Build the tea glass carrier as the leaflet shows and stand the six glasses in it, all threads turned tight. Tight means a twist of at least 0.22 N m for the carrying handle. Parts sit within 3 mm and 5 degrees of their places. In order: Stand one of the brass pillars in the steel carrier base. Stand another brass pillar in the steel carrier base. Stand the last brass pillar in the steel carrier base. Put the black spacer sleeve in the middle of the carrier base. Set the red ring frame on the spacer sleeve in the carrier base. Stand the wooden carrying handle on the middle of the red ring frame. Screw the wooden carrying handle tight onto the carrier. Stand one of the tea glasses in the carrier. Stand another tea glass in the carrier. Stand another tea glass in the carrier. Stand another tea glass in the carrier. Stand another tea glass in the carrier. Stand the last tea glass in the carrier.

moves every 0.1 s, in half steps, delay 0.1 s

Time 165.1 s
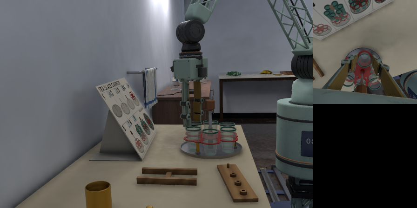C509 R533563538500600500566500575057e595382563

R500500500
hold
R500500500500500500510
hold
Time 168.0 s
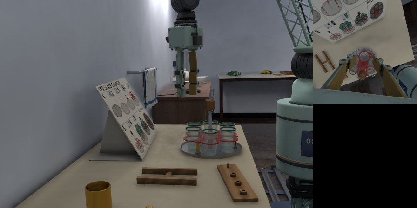C509 R530534541500600500566500575067e612371572

done
